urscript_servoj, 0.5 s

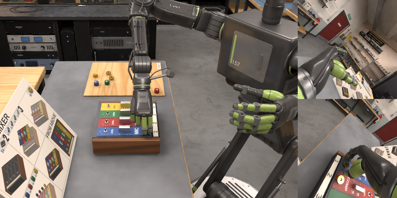R joints 111 41 -130 109 94 -24 7, 462 -101 92, -2 0 -100, 53 84 -1, 32, tips 15 23 124, 24 70 125, 6 70 125, -10 40 66, -22 39 59. L joints 22 28 19 138 43 -62 92, 469 257 419, 63 -77 9, -76 -64 -13, 96, tips 15 12 123, 21 -106 124, 4 -106 125, -13 -107 122, -28 -104 102. Torso joints 455. Base. Camera 951 600 782, -48 -68 -55, -82 57 2
servoj([1.9366, 0.7072, -2.2767, 1.9089, 1.6415, -0.4141, 0.1142]) # right
rq_move(170) # right
set_thumb([0.015, 0.023, 0.124]) # right
set_index([0.024, 0.070, 0.125]) # right
set_middle([0.006, 0.070, 0.125]) # right
set_ring([-0.010, 0.040, 0.066]) # right
set_little([-0.022, 0.039, 0.059]) # right
servoj([0.3781, 0.4828, 0.3350, 2.4054, 0.7508, -1.0738, 1.6006]) # left
rq_move(0) # left
set_thumb([0.015, 0.012, 0.123]) # left
set_index([0.021, -0.106, 0.124]) # left
set_middle([0.004, -0.106, 0.125]) # left
set_ring([-0.013, -0.107, 0.122]) # left
set_little([-0.028, -0.104, 0.102]) # left
set_torso([0.455])
set_base([0.000, 0.000, 0.0000])

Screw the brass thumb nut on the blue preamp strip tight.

servoj([1.5235, 0.7314, -1.7072, 1.6132, 2.0603, -0.9884, -0.9691]) # right
rq_move(191) # right
set_thumb([0.015, 0.028, 0.124]) # right
set_index([0.024, 0.067, 0.126]) # right
set_middle([0.006, 0.065, 0.125]) # right
set_little([-0.021, 0.039, 0.059]) # right
servoj([0.3797, 0.4839, 0.3354, 2.4051, 0.7519, -1.0748, 1.6012]) # left
set_base([0.000, 0.000, -0.0001])
